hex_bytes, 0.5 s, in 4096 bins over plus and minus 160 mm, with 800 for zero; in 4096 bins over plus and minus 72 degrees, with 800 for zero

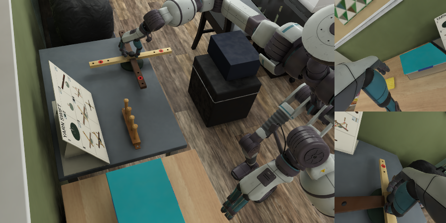R -108 1131 1273, 2 100 2, -98 1 20, 35, tips 21 30 153, 34 86 155, 10 86 155. L 298 864 366, 0 100 0, 82 0 57, 119, tips 22 14 152, 30 -130 154, 6 -130 154. Base. Camera 1210, 6 78 62, 100 -8 0

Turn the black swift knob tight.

7EF7EA8037FC80436DB42800800800800800800800800800800800800800800800000800800800800800800800800800800803801
